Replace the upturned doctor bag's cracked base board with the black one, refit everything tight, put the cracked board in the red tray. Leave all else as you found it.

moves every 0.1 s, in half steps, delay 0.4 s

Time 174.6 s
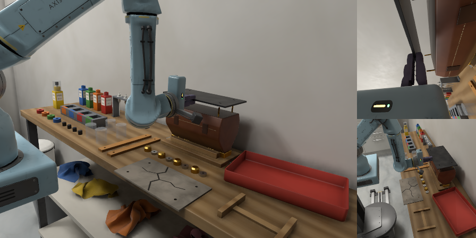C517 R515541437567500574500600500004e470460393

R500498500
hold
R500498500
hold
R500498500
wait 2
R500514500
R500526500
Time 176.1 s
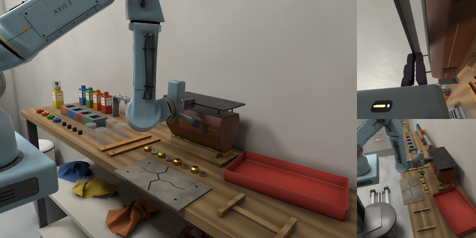C517 R515545439567500574500600500004e473463395

R503528499
R500524500
R500516500
hold
hold
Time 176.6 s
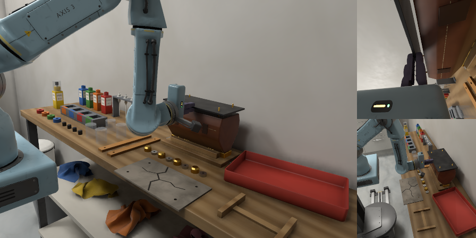C517 R516548438567500574500600500004e475466395

hold
R500500500500500500529
hold
hold
hold
hold
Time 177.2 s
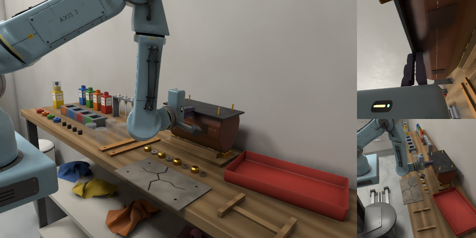C517 R516551438567500574500600500004e477470395

hold
R495500496
R488502488
R480506480497500503500
R475510478492500508500
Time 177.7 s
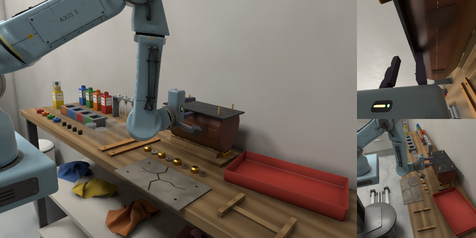C517 R516551438567500574500600500035e477470395

R471518487485500515500
R473530501474500524500
R471536511465500530500
R466540509461500533500
R461540505461500535500
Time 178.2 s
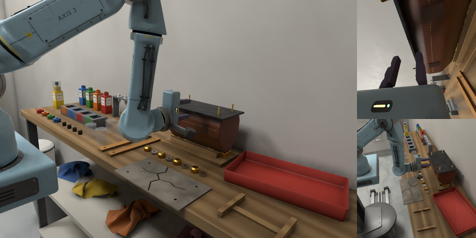C517 R511553434567506574496600496035e477469394

R457538499461500535500
R452536494459500534500
R449534491459500534500
R448532490460500537500
R447528486460502537500
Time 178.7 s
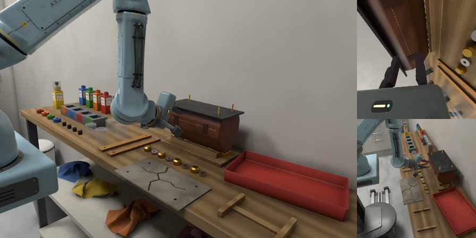C517 R502563436559548565468588465035e464458407

R445526485460502537500
R444522484461502535500
R452516481463514534500
R459510478468536534500
R461506479472558534500
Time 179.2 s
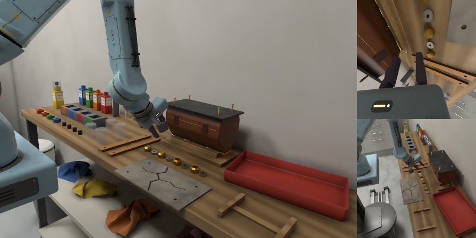C517 R488572434536584540443554438035e450450414

R460502491478578534500
R462498512486594533500e521508481
R478496534495604522500
R497498551500606511500
R506500557500600504500
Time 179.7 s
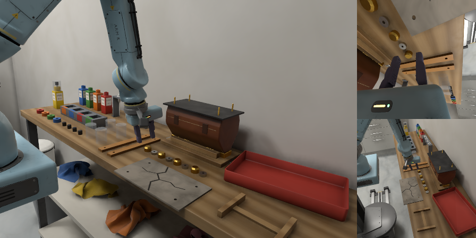C517 R476575429512599507413514452035e449447409

R511500551499592502500
R509498539498570499500
R506500527498544499500
R503500512500522500500
hold
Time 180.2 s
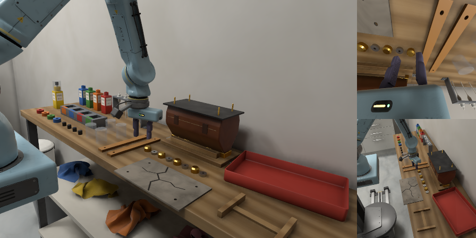C517 R473574439500600500406500535035e449449413

hold
hold
hold
hold
R500502500
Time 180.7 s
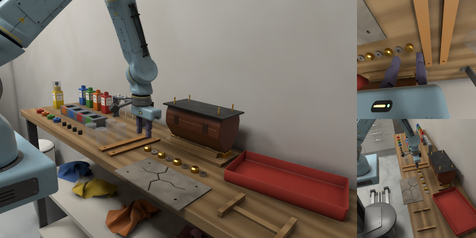C517 R474574445500600500426500568035e446450419

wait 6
R483512514
R466526529
R463544534
R472556525500498500500
R486552511
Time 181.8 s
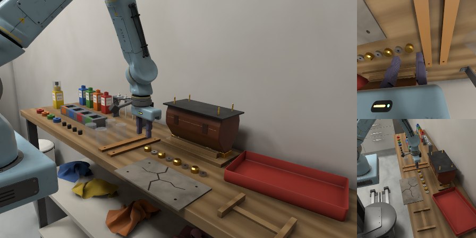C517 R474574445500600500426500567035e447450419

R500536500
R503518497
hold
R500500500
hold
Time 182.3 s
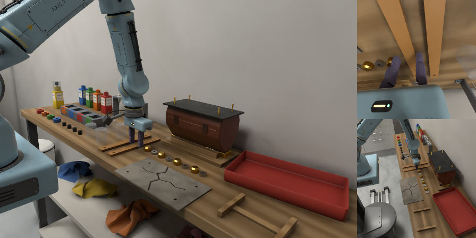C517 R467587451500600500425500567035e447458430

R500500500500500500465
hold
hold
hold
hold
hold
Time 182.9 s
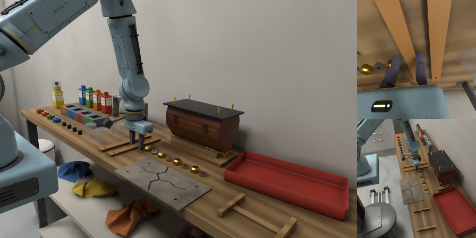C517 R467588451500600500425500567034e448460430

hold
R500494500
R500484500
R500460500
R500434500
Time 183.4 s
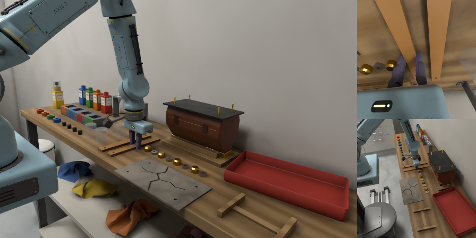C517 R467588451500600500425500567022e448460430

R499412497
R499402497500500500500
R500398500
R500398500
R504400502500498500500
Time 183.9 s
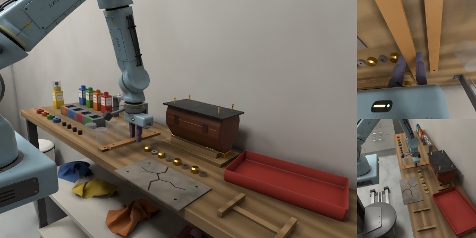C517 R467580451500600500426500567022e445454426

R510400502500492500500
R528410501500478500500
R550424505500462500500
R574452506500446500500
R591476507500434500500
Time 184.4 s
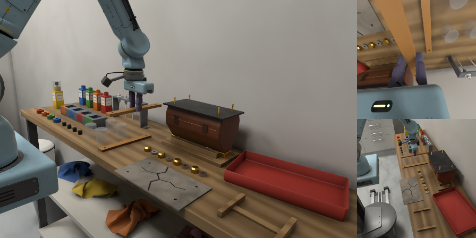C517 R468552451500600500425500566022e431438412

R600492507500428500500
R602498507500426500500
R600500507502426501500
R603502508502424501500
R604502506501426498500
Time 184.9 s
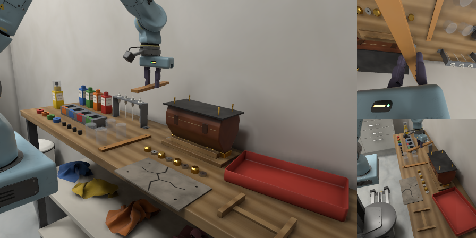C517 R483535452500600500405500532022e435437405

R602502507501428498500
R595506507503432499500
R585514506502442501500
R555524504500462500500
R529530504501480498500
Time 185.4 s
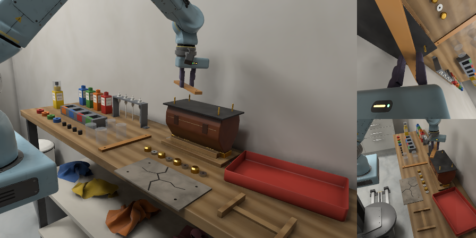C517 R511535453500600499407499463022e455449405

R510520502501492498500
hold
hold
hold
hold
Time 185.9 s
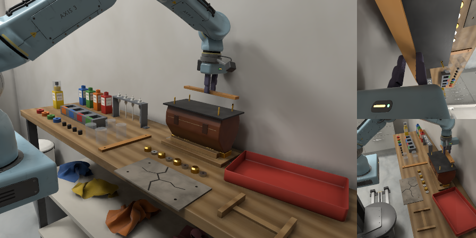C517 R529540454500600500432500427022e468463406

hold
hold
R500516500
R500530500500498500500
R502524501
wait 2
R501510498
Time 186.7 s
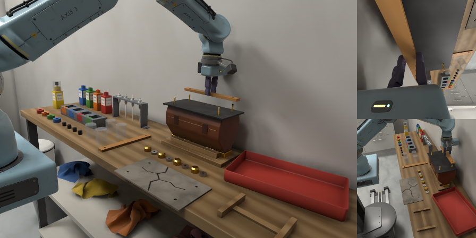C517 R530542454500600500432500426022e469464406

R501520498
R501524498
R500520500
R500512500
hold
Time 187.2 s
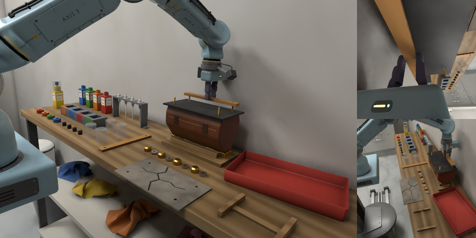C517 R530545454500600500433500426022e470465407

R500500500
hold
R500500500500500500513
hold
hold
hold
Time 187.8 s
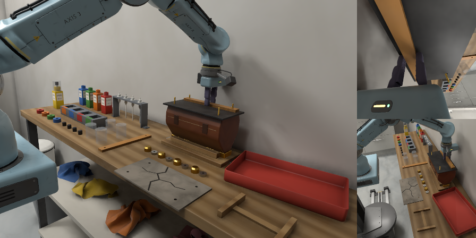C517 R530550454500600500433500426022e471467407

R500496500
R499482497
R495464496500504500500
R486444496500516500500
R472434499500532500500
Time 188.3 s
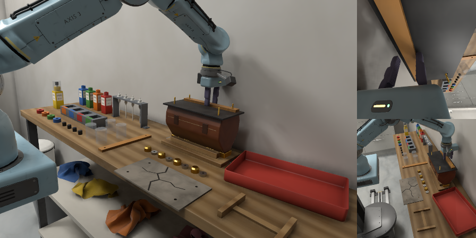C517 R530550454500600500433500426036e471467407

R442450498500540500500
R414472497500542500500
R399490495499542502500
R391498494499544502500
R392500492498542499500
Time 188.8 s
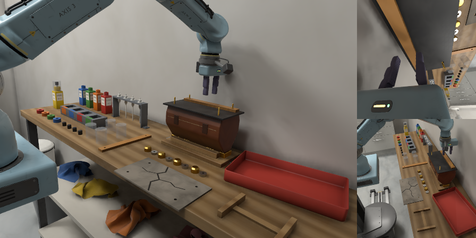C517 R528540454500600500427500432036e466460406

R392500492498542499500
R393500495499542502500
R395502495499542502500
R395510495500546500500
R404524495500548500500
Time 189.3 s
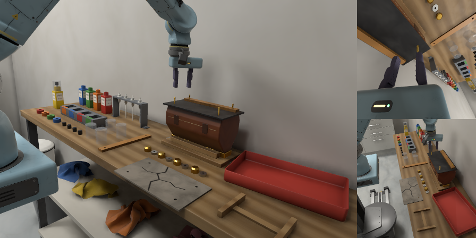C517 R503535453500600500406500466036e448444404

R424552499499552502500
R445578500499554502500
R472596503499550502500
R491604505500546500500
R504602506498542499500
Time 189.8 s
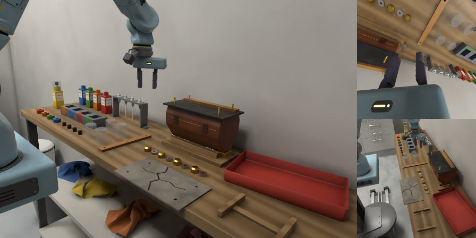C517 R472537452501600501401501512036e430434403

R504596506500538500500
R503574503500530500500
R502550501500520500500
R500524500500510500500
hold
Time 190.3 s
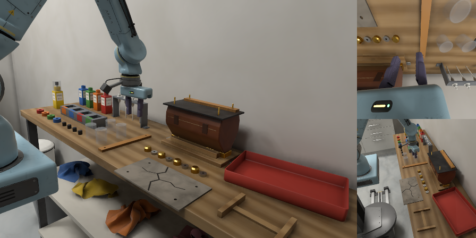C517 R464560452500600500414500551036e436443418

hold
hold
hold
hold
hold
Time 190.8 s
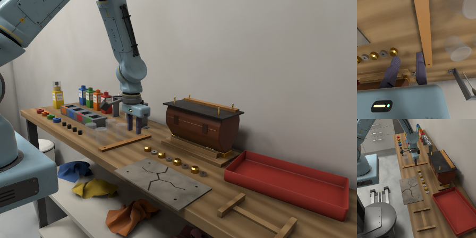C517 R465575453500600500426500568036e440450425

hold
R482510516
R467524531
R463544534
R472558525
R488552512
R500536500
R503518497
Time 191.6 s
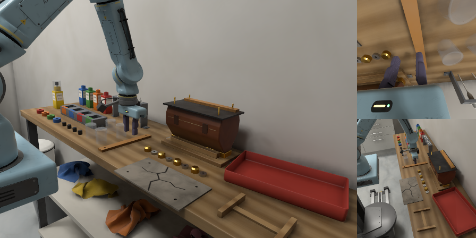C517 R460578458500600500426500567036e439452429

hold
hold
hold
R501500498500500500464
hold
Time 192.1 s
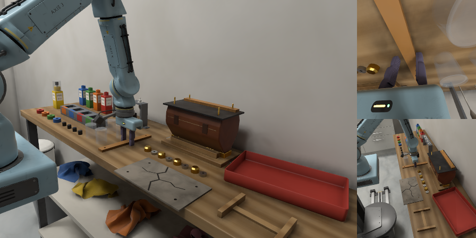C517 R458588459500600500426500567036e441460437

R500500500
hold
hold
hold
hold
R500494500
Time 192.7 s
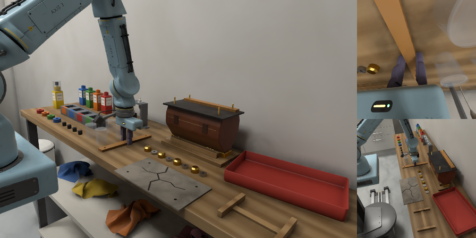C517 R458588459500600500426500567023e441460437

R500484500
R500456500
R500428500
R500404500
R500394500
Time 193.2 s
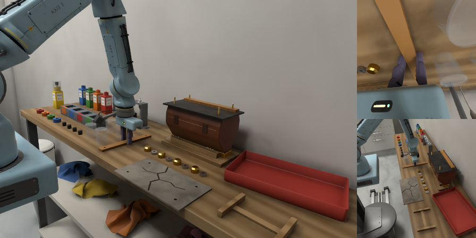C517 R458588459500600500426500567022e441460437

R500390500
R500390500500498500500
R506392496500494500500
R518398493500484500500
R545414487500464500500
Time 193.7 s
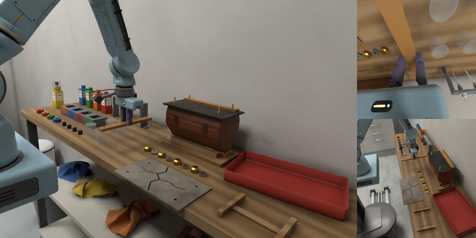C517 R458567459500600500426500567022e432446426

R571438478500444500500
R589466471500430500500
R597486468500424500500
R600498467500422500500
R602500466500420500500
